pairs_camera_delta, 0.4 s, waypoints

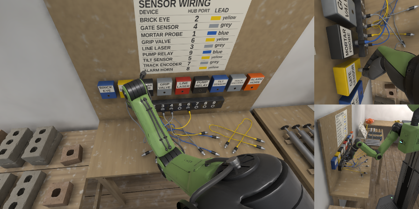R -144 -32 715, -65 -19 74, 50 63 60, 2, tips 16 36 124, 16 59 125, 6 45 63, -10 43 56. Base. Head -34 46. Camera 1555, 0 -70 -72

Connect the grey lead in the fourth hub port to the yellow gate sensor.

position x=-1 y=-3 z=+3 rotation rx=+0.5 ry=+0.0 rz=+0.0 grip=-2 thumb thumb_x=+4 thumb_y=+33 thumb_z=-17 index index_x=+7 index_y=-35 index_z=-20 middle middle_x=+0 middle_y=+0 middle_z=+0 ring ring_x=+0 ring_y=+0 ring_z=+0 | base forward=+0 left=+0 turn_left=+0.0
